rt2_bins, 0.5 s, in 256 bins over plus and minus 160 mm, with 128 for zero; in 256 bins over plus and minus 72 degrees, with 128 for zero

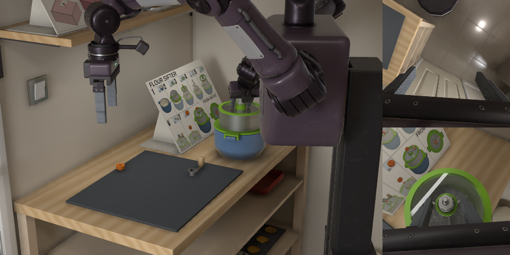R 181 -731 198, 14 -63 -76, -98 -22 0, 50. L 492 144 465, 0 0 -100, 0 100 0, 110. Base. Camera 198 1490 927, 7 -93 -35, -100 -7 0

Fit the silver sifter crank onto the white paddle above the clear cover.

0 129 168 165 133 129 127 113 128 128 128 128 128 128 0 128 128 128
